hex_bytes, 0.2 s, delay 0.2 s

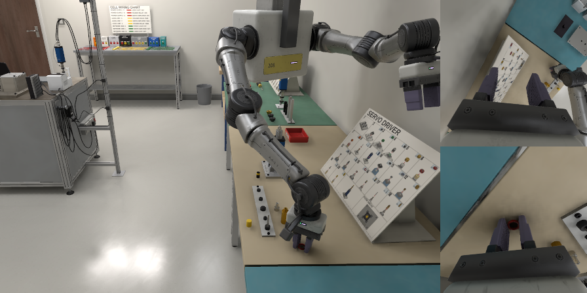R 233 619 686, 0 100 0, -85 0 53, 22. L 524 245 785, 16 93 -32, -92 2 -40, 55. Base. Camera 633, 0 42 91, 100 0 0

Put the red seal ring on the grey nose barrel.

7EA80D7CD8027FE7F2FFF8008008008008008006A3800800800
